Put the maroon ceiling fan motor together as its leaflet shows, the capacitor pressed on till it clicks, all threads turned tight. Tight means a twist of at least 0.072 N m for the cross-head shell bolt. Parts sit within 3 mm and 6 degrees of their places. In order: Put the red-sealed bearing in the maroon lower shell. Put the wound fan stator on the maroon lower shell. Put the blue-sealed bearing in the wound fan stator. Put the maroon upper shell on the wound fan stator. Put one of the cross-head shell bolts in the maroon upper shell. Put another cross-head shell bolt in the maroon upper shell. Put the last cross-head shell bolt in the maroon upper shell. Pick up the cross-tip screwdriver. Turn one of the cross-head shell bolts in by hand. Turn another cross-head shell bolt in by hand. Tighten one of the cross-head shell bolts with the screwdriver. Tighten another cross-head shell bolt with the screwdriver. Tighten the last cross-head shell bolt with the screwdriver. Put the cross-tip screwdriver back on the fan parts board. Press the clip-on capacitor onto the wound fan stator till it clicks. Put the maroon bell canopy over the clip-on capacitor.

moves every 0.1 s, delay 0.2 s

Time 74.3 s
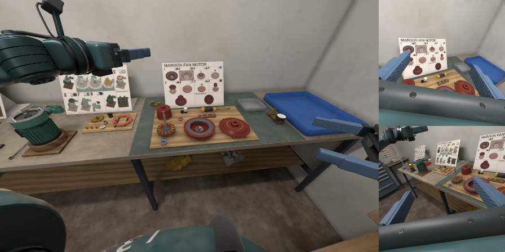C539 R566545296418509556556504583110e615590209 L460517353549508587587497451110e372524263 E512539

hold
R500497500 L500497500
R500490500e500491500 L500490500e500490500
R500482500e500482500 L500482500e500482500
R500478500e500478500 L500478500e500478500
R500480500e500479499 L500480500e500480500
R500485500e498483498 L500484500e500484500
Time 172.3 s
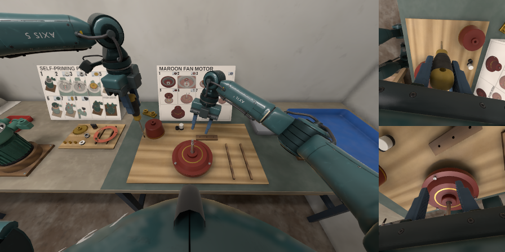C545 R512602344480597486595516474050e577564299 L454568335500600499520501598033e397508286 E500545

R511489497514488503500
R510488497514488504500e522504489
R510488497514489504500
R511489497514489503500
R511488497514488503500
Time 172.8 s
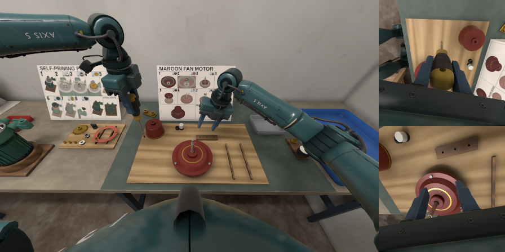C545 R518596342474596508596526501050e591565293 L454568335500600499520501598033e397508286 E500545

R510488496513488503500
R510488497513489504500
R510488497514489504500
R510488496514489503500
R510487496514488503500
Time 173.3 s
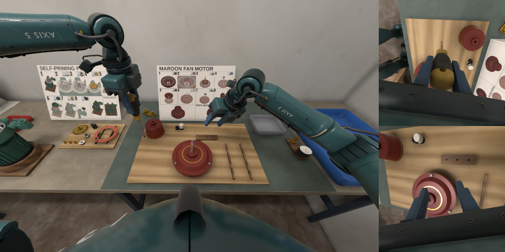C545 R524589341464590526591528529050e603565285 L454568335500600499520501598033e397508286 E500545

R510487496514488504500 L503500500
R510487496514489504500 L519501503
R510488496514489504500 L536501506
R510488496514489504500 L545502507
R510487495514489503500 L546502507
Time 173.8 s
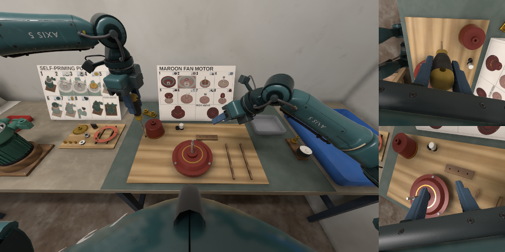C545 R530582339451578540581522555050e615564274 L459568336499600499520501598033e403507290 E500545

R509486495514488503500 L545502507
R509486495515488504500 L545502508
R510487495515489504500 L545502508
R510487494514489504500 L544503507
R510486494514488503500 L541506506
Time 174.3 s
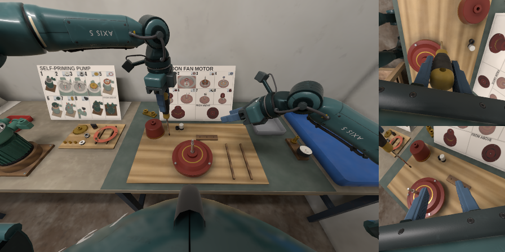C545 R535575336437562547565509575050e624561261 L484570340499600499520501598033e424508299 E500545

R509486494514488503500 L536510505
R509487494514488504500 L526517503
R510487495514489504500 L515520501
R510486494515489503500 L507514500
R509486493515488503500
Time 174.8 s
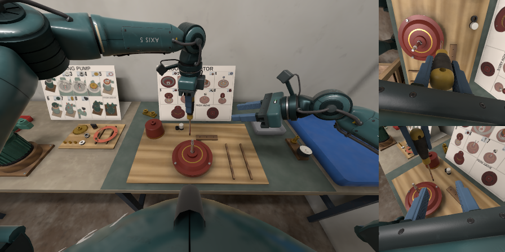C545 R540568333423545546547491588050e630557249 L502576343499600499520501598033e439512303 E500545

R510487493514488503500
R509488494513489503500
R505492496509493502500
hold
hold
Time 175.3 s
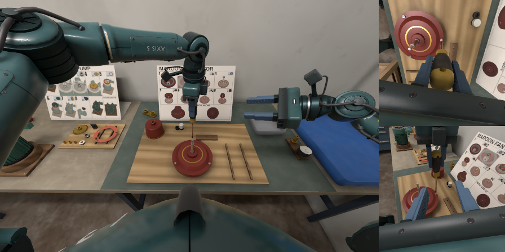C545 R546561329413529539531470590050e631557244 L504578343500600499520501598033e440513304 E500545

R500500500
L500500500
L500505500e502499500
L500509499
L500509499
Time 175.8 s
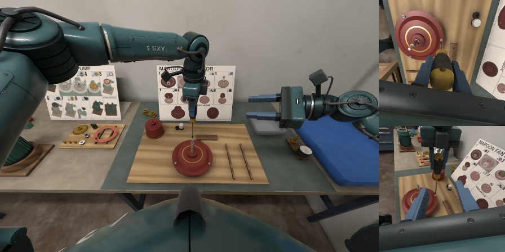C545 R546560329412528539530469590050e631557244 L504579343500600499520501598033e440513304 E500545

L500507500
L500506500
L500506500
L500506500
hold
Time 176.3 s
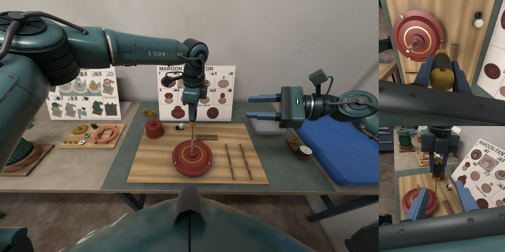C545 R546560329412528539530469590050e631557244 L504582342500600499520501598033e440514304 E500545

hold
L500506500500522500500
L500506500500545500500
L500506500500554500500
L500506500500554500500
L500506500500554500500
